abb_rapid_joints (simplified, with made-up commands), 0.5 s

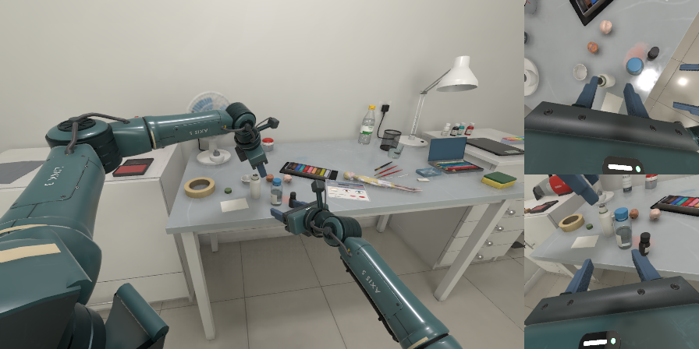R joints 54 -18 -56 52 -125 29 -23, 552 300 63, 39 85 -35, 91 -41 0, 69. L joints 106 63 -105 85 -100 65 -10, 595 426 142, 50 9 -86, -48 -80 -36, 47. Torso joints 252. Camera 102 54 457, 70 52 -48, 59 -80 0
T_ROB_R: MoveAbsJ [53.6,-18.3,-55.9,51.6,-124.5,29.4,-22.5], v10, fine, tool0;
T_ROB_R: g_MoveTo 69.2;
T_ROB_L: MoveAbsJ [106.5,62.8,-105.3,84.8,-99.6,64.6,-10.2], v10, fine, tool0;
T_ROB_L: g_MoveTo 46.5;
Set_torso [252.2];

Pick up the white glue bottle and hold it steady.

T_ROB_R: MoveAbsJ [53.6,-18.3,-55.9,51.6,-124.6,29.4,-22.4], v10, fine, tool0;
T_ROB_L: MoveAbsJ [100.8,74.0,-102.7,96.0,-116.4,51.4,41.4], v100, fine, tool0;
